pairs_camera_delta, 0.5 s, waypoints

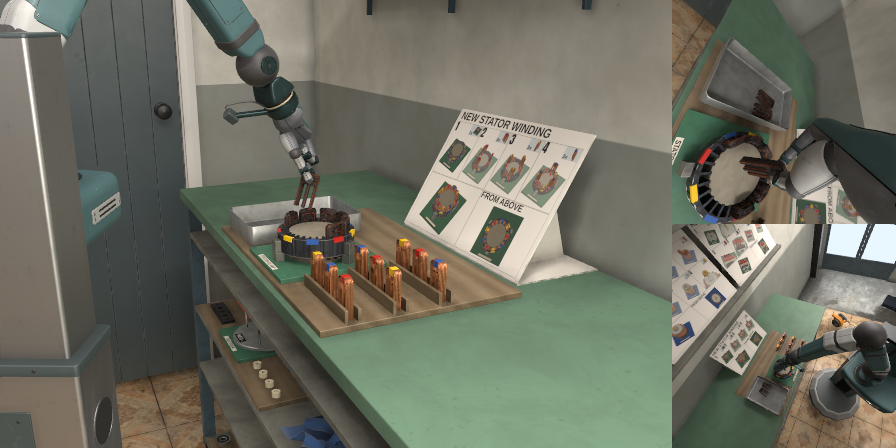R -50 -91 1278, 34 94 0, 27 -10 96, 0, tips 15 36 124, 16 56 126, 6 45 63. Base. Camera 462, -1 -96 -29

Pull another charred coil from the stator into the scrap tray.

position x=-13 y=-26 z=+134 rotation rx=-16.5 ry=-1.1 rz=+25.5 thumb thumb_x=+6 thumb_y=+36 thumb_z=-19 index index_x=+8 index_y=-35 index_z=-21 middle middle_x=+0 middle_y=+0 middle_z=+0 | base forward=+0 left=+0 turn_left=+0.0
